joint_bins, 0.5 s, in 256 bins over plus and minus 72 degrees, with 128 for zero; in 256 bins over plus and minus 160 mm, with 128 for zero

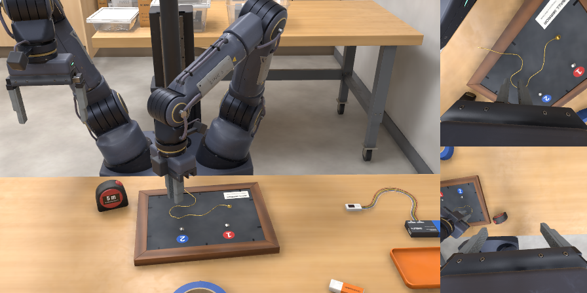R joints -12 12 7 71 -21 103 15, 422 -222 273, 0 0 -100, 0 -100 0, 110. L joints -26 32 11 97 -24 66 -3, 409 8 53, 0 0 -100, 79 61 0, 16. Torso joints 418. Camera 1224 63 651, -86 5 -50, 6 100 -1

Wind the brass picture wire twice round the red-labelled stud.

128 128 128 128 128 128 128 255 128 130 129 129 126 126 125 37 128
